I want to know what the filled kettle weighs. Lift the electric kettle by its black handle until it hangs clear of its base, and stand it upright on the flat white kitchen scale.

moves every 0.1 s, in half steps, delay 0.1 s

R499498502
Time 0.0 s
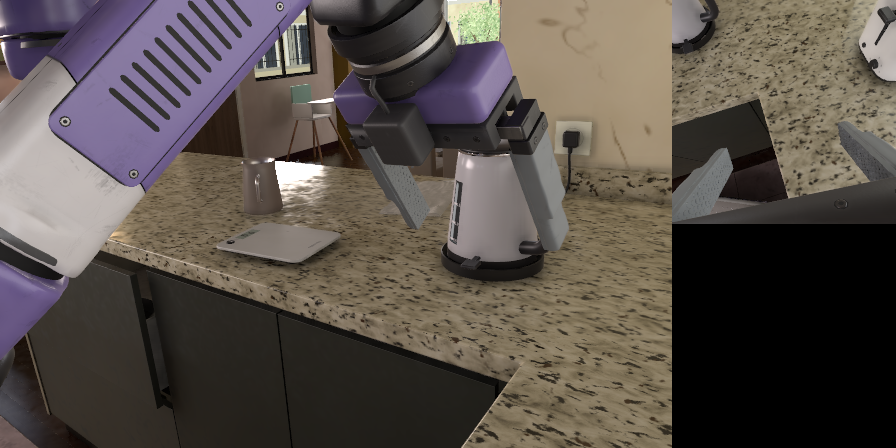C518 R531535358541584536573494431110e443534310

R500498509
R505496519499502502500
R512492538497504503500
R520490559495506502500
R529488580494506504500
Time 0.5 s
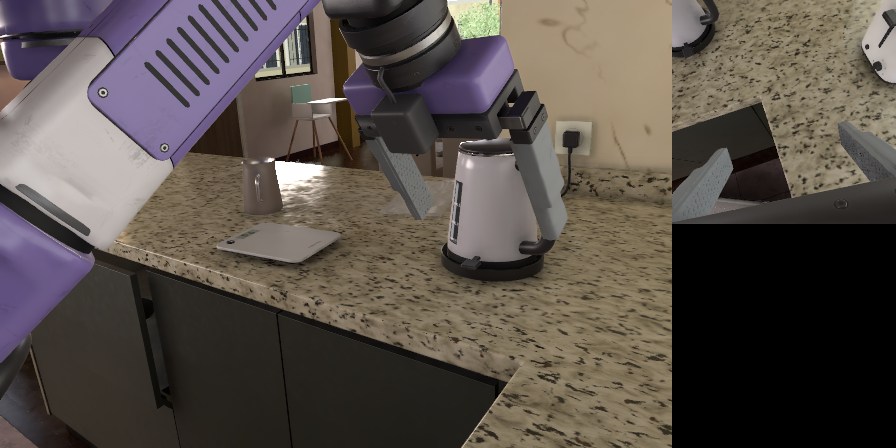C518 R533534364540585534571494430110e446531310

R534486598496508505490
R538484608496510505500
R539486611496510505473
R540488613497508503500
R541488612497508501477
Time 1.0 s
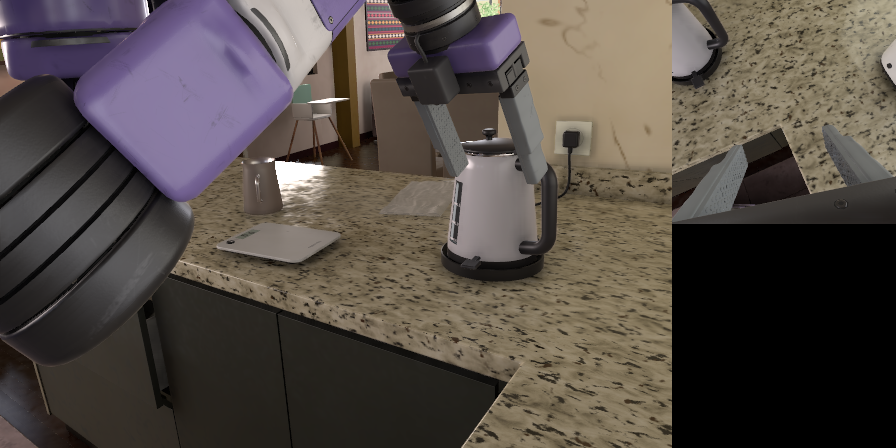C518 R542532388538588527566494425079e469515314

R543490612497508501500
R543494612499508502492
R545498611499508502500
R546502609500508500500
R547508608500508500500
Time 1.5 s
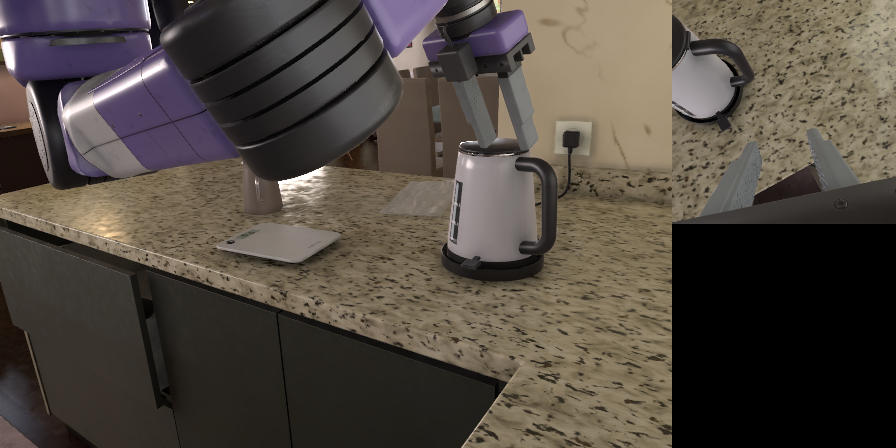C518 R555530422538590522560494420049e496499332

R548514606500506500500
R546516596500506500500
R540518578e550502572
R531516555501504498500e534508552
R521512533e521508533
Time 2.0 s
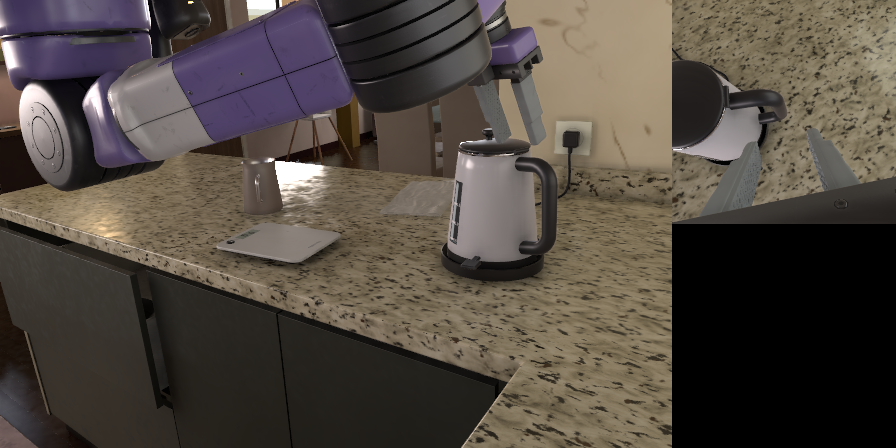C518 R568535448538591519555494417049e515495355

R510506517
hold
hold
R498496499
hold
hold
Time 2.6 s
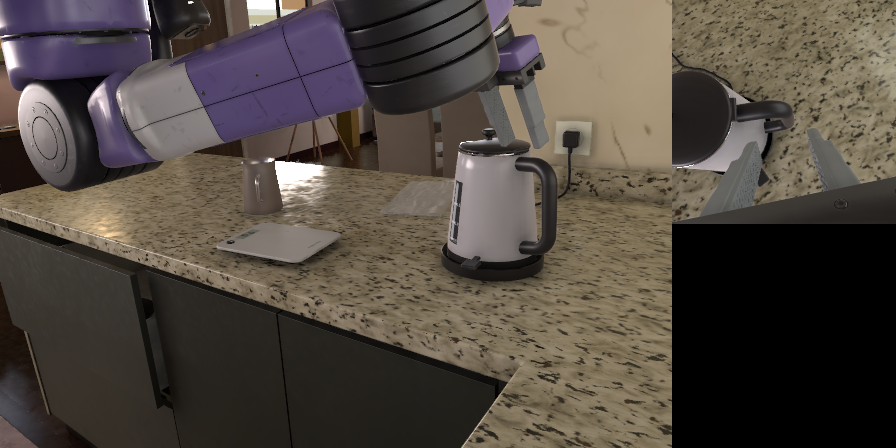C518 R570537451539590519554494416049e518496360

R498494499
hold
hold
hold
R502506501
R506518502
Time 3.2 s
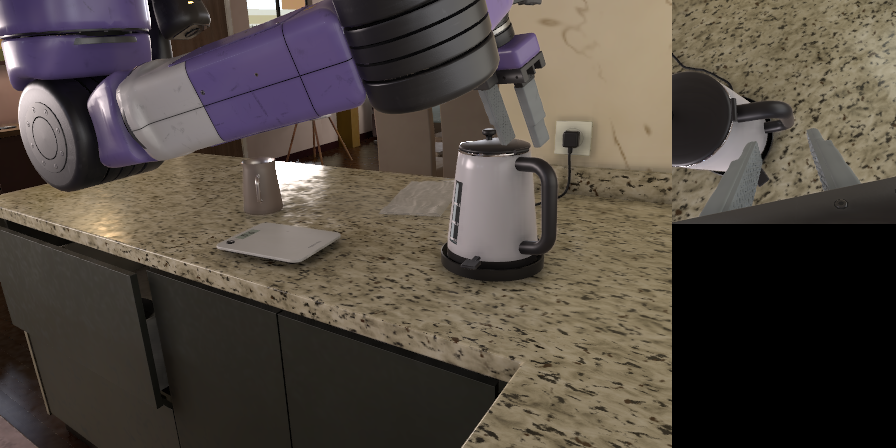C518 R570536451539590519554494416049e518496360

R511534505
R517546505
R521556507
R523560508
R526560511
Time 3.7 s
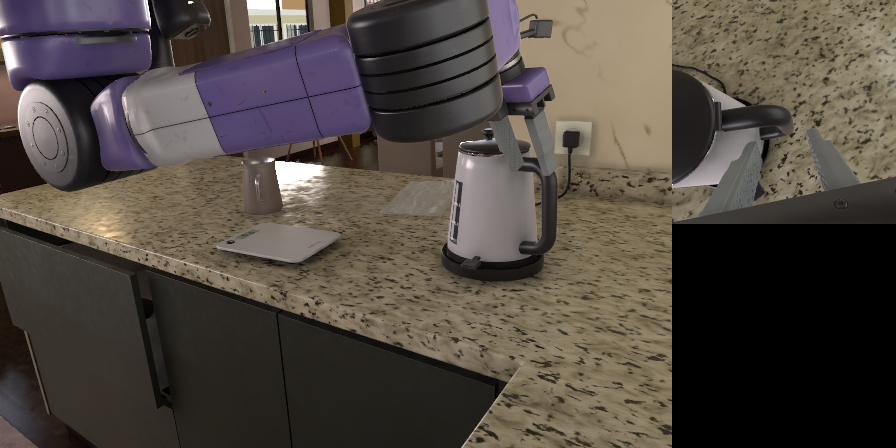C518 R574547452539590519554494416049e520502361

R528556512
R525552513
R523544512
R519536511
R516528509
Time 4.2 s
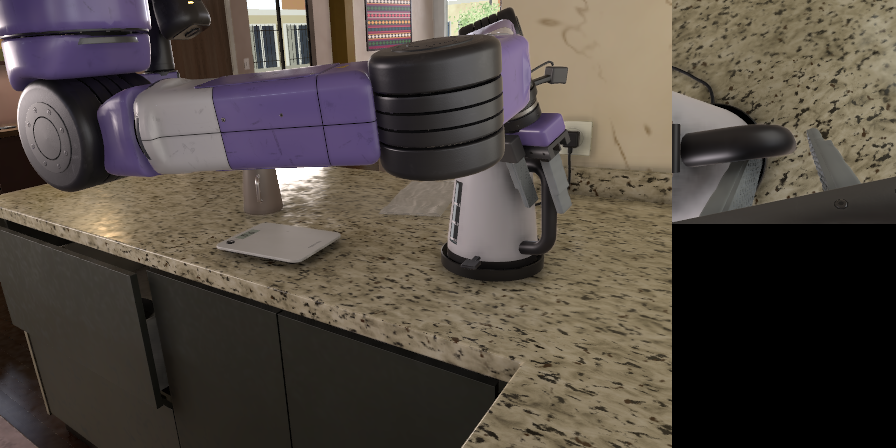C518 R582564456539590519554494416049e523511364

R510520507
R508512506
R504506502
R500500500
hold
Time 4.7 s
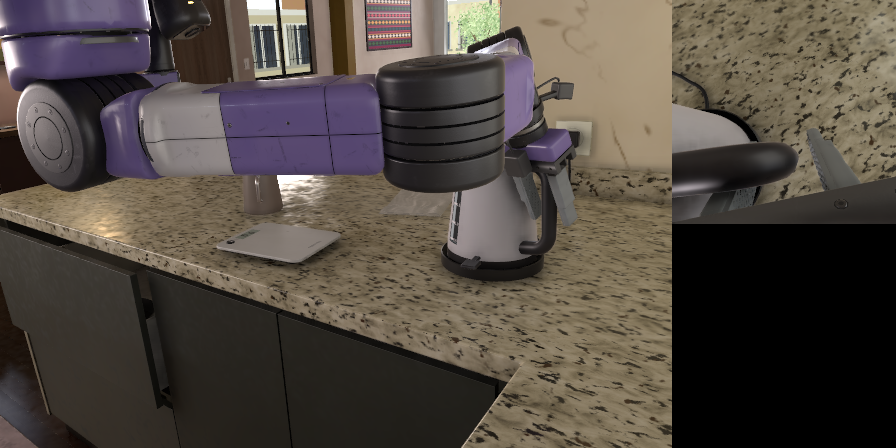C518 R584569457539590519554494416049e524514367

R497496501500500500460
R497496501500500500460
R497498501500500500460
R498498499500500500466
hold
hold
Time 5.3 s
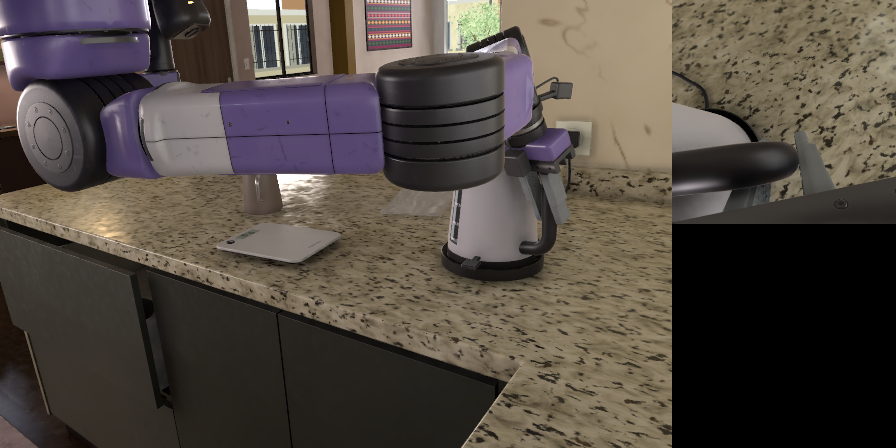C518 R584569457539590518554493416024e524514367

hold
hold
R497488501
R497478501
R497458501
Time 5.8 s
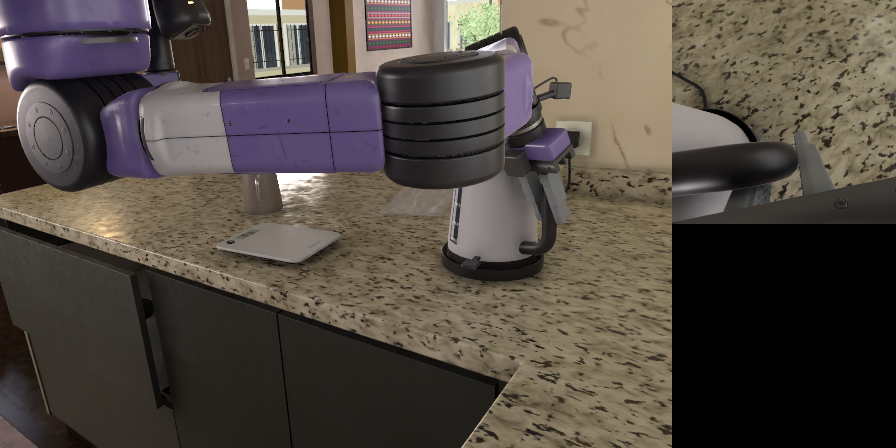C518 R584569457540590518554493416024e524513367

R496440505
R482430512509496504500
R469422517509494504500
R448432525509492504500
R434450532509492504500
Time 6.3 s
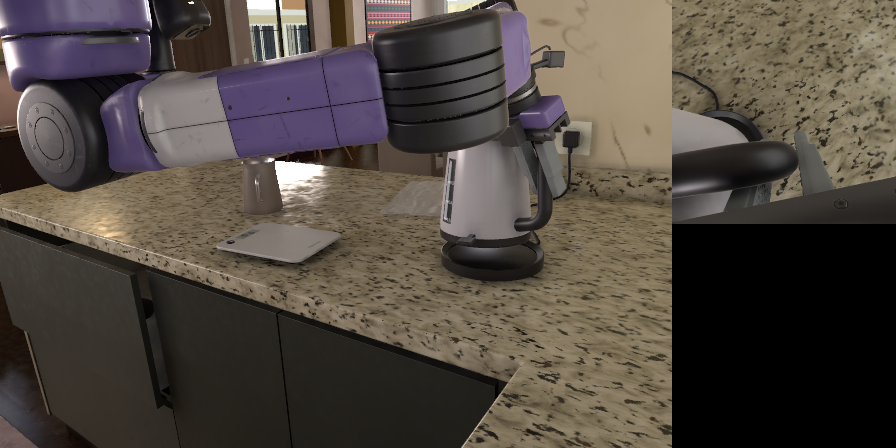C518 R582556459540590516557490418024e524505369

R421468537507490503500
R414476543507486505500
R410486546508484508500
R412490547508484506500e506512511
R415490546508484506500e507514514
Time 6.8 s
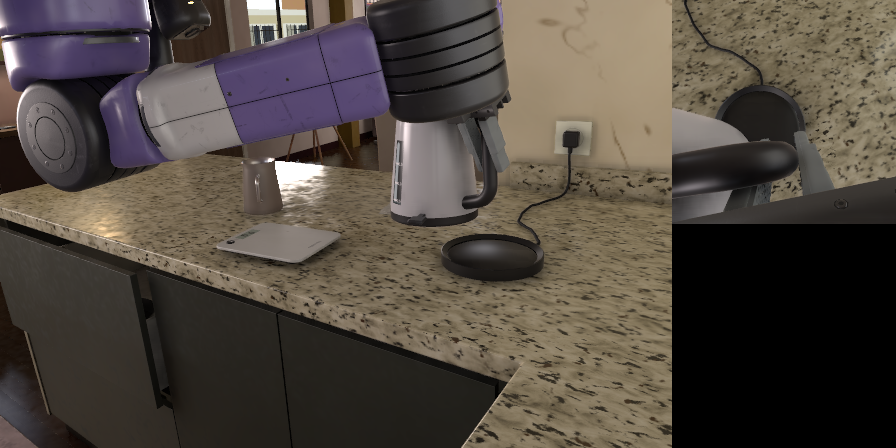C518 R561549469538590521566490425024e524500371

R412490547508484508500e507506518
R412490547508484508500
R412492547506484507500
R412492547506482507500
R412490547508482508500
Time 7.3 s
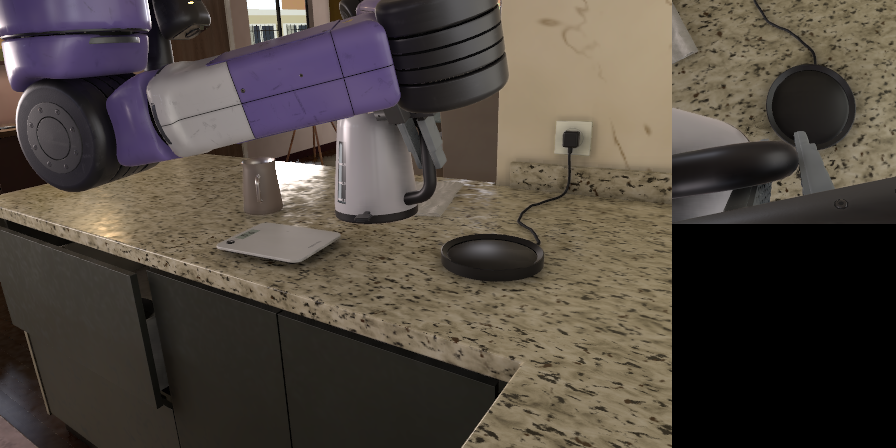C518 R538549482535590527576489436024e527498380

R413490545507484509500
R413490545505486509500
R411494544506486507500
R412498542505488509500
R416506538505488509500
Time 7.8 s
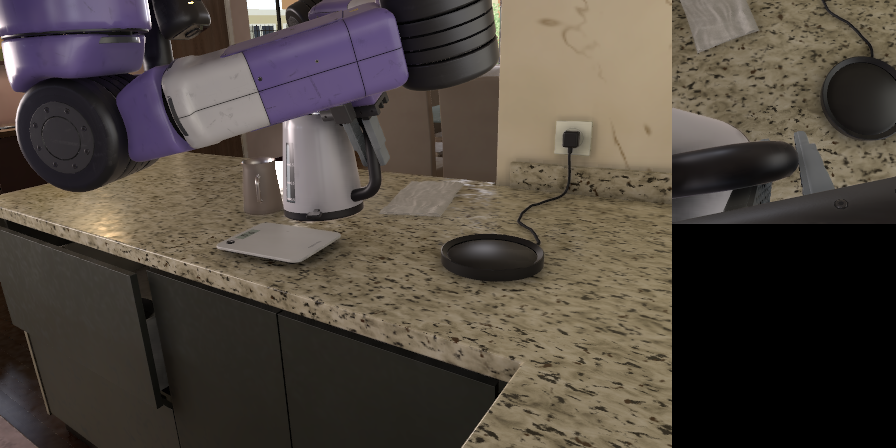C518 R515549494531590532585489448024e529495395

R424512535507490509500
R441522525505492509500
R461526516
R478522506504498511500
R488512502
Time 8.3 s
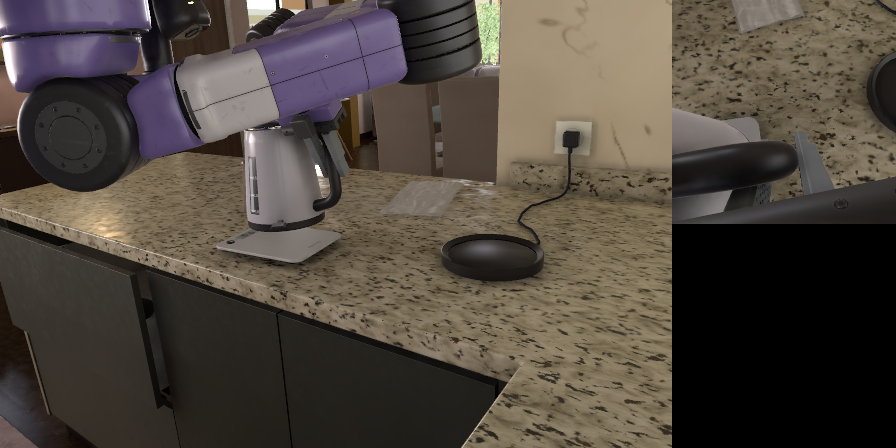C518 R498556503529590533588489454024e529495411

hold
hold
R496490498
R496490498507500509500
R494490498508500512500
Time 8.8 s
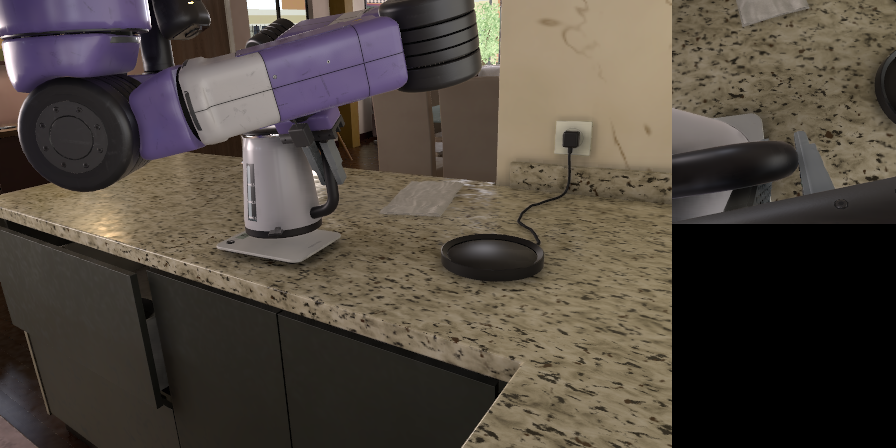C518 R497559503528590534588490454024e529497411

hold
R496490500506500511500
R496492498
R494492498507500509500
hold
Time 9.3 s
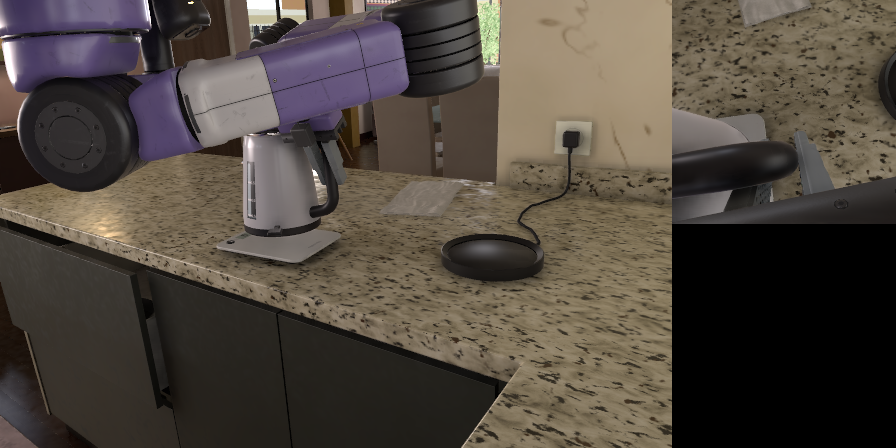C518 R497559503525590535589493454024e530499410

hold
R497496501
R497504501507500509500
R496512500508500508500
R496514500508500508500
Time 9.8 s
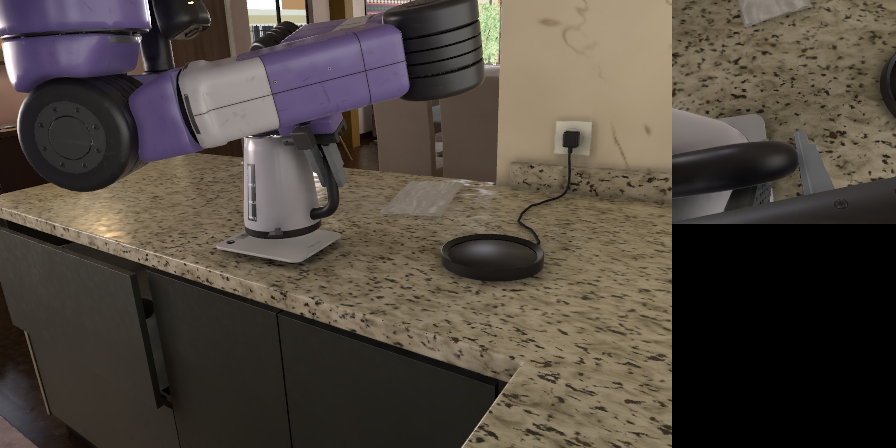C518 R498561503525590536589493454024e530500409

R496512500508500508500
R496508500
R494506499507498509500
R494504498
R494500498
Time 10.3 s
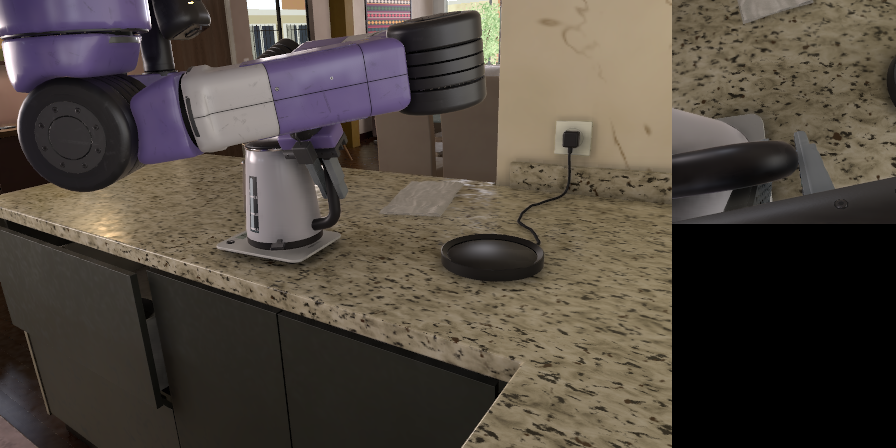C518 R498566504526589538589494454024e530504409

R496500498
R496500500
R494500498
R494500498
hold
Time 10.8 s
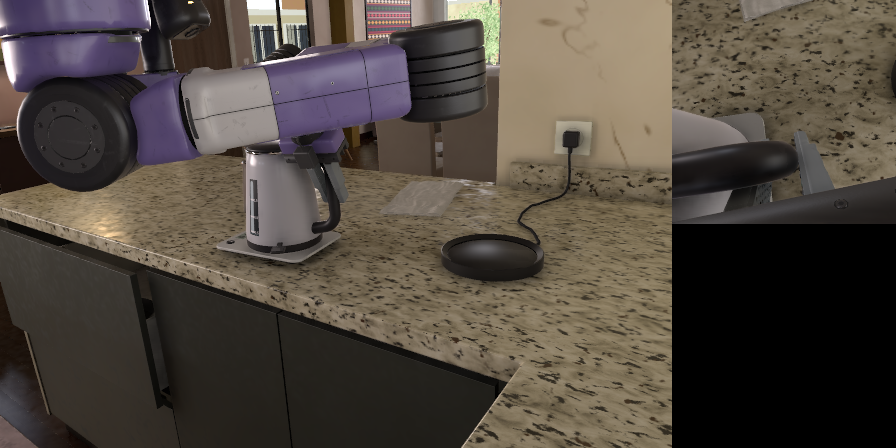C518 R498568504525589539589495454024e531506408

hold
hold
R496504500499500497525
R496502500
R496502498
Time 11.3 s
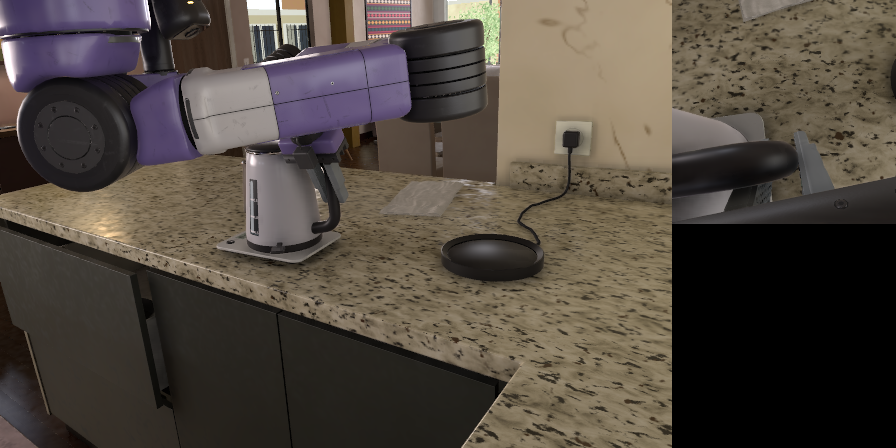C518 R498568504525588539589495454024e530505410

R499496497
R496488494
R493482491
R491474485
R486464481
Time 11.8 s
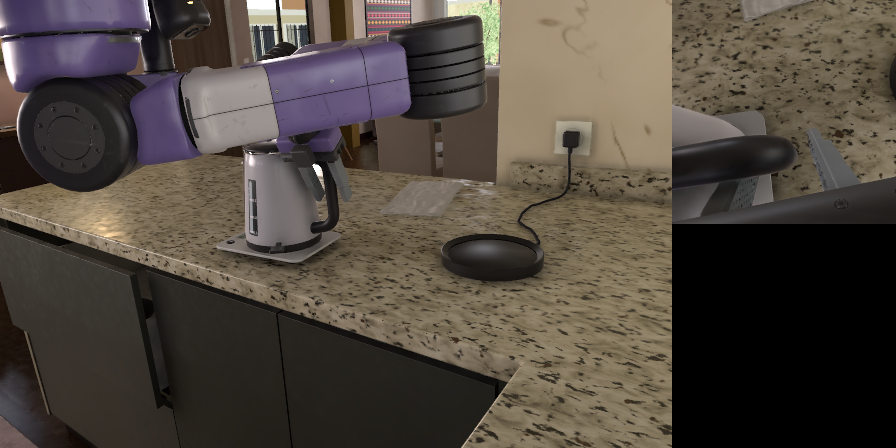C518 R497567503526588539589494454049e530505408

R481452472
R479442469
R477434464
R475428463498500499509
R478422466
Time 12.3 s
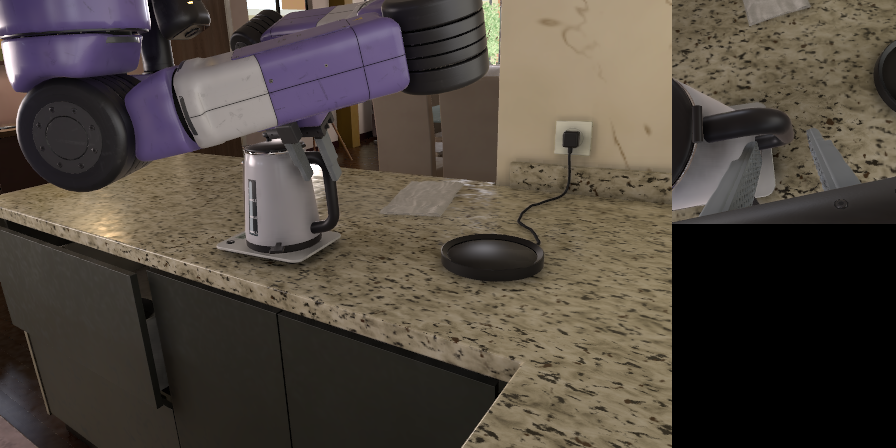C518 R492553495526588539589494454049e529496404

R481422472500500500540
R488428482499500502540
R494438489499500502532
R496454494
R499470497
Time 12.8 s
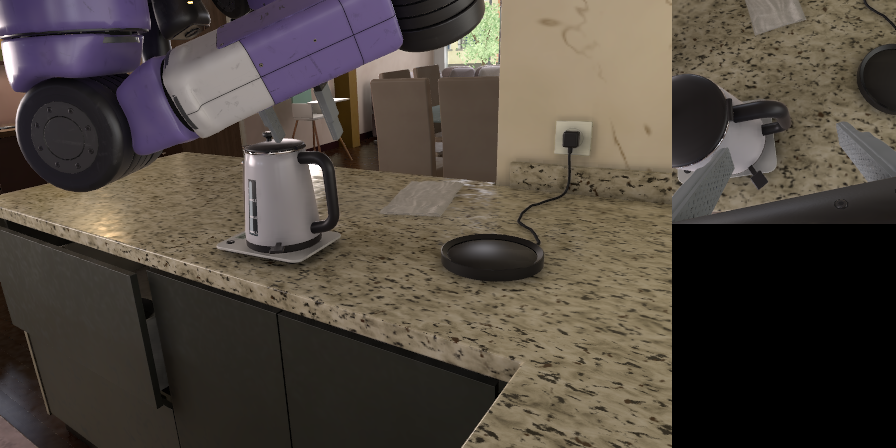C518 R488535489526589539589494454107e526484399

R500486500
hold
R498498499
hold
hold
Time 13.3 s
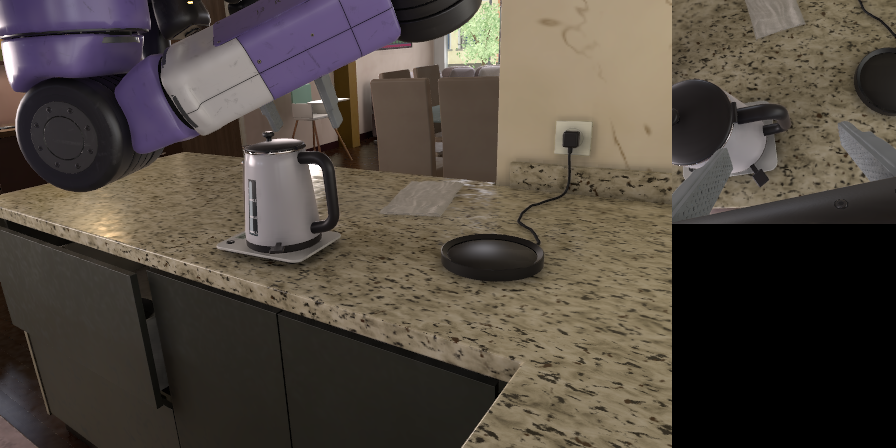C518 R488530489526589539589494454110e525482399

hold
hold
hold
hold
hold
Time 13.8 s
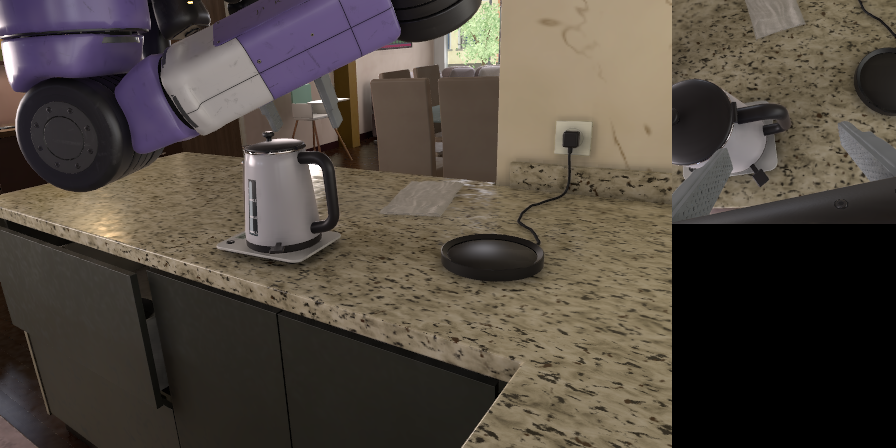C518 R488530489526589539589494454110e525482399

done
